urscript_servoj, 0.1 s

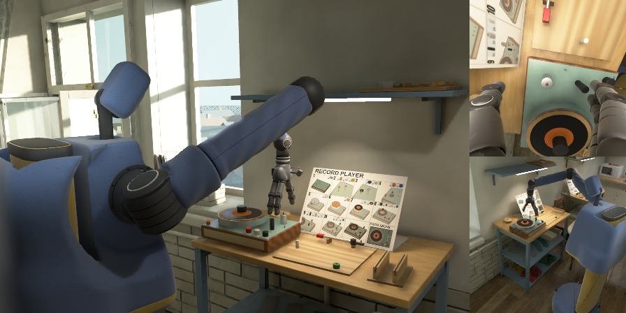R joints 118 7 -117 84 -71 30 -35, 822 72 143, -2 -1 -100, -94 -34 2, 152, tips 0 -93 176, 15 90 178, -15 91 178. Torso joints 604. Base. Camera -401 -1168 623, 61 78 -15, 78 -62 -3
servoj([2.0508, 0.1244, -2.0420, 1.4688, -1.2326, 0.5243, -0.6051])
rq_move(0)
set_thumb([0.000, -0.093, 0.176])
set_index([0.015, 0.090, 0.178])
set_middle([-0.015, 0.091, 0.178])
set_torso([0.604])
set_base([0.000, 0.000, 0.0000])

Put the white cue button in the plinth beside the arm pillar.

rq_move(29)
set_thumb([0.000, -0.078, 0.183])
set_index([0.015, 0.078, 0.182])
set_middle([-0.015, 0.079, 0.182])
set_base([0.000, 0.000, -0.0001])
